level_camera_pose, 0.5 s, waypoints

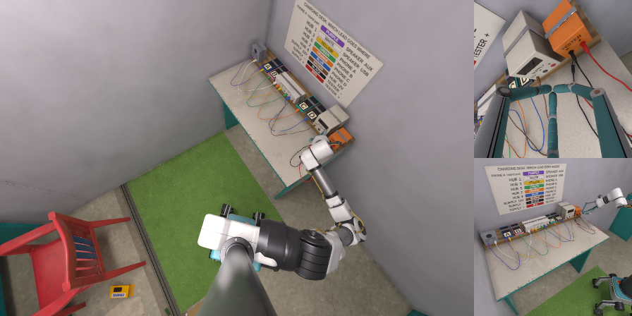R 470 993 514, 33 74 59, -38 68 -63, 3, tips 0 -9 198, 7 3 198, -7 3 198. Base. Camera 1142, -1 93 36, 100 1 0
R617748378533574559462568437003t500500500i500500500m500500500 B500500500

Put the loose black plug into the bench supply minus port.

R637741392518568571482573434004t500499501i501501501m500500501
